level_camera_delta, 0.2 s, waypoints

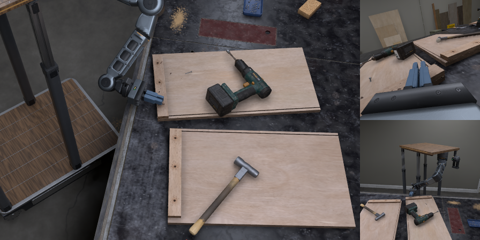R -12 1663 1179, 95 6 -31, -32 5 -95, 7. Camera 1728, 3 84 55, 100 -4 0

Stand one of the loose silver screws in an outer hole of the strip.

R500505500497500501497
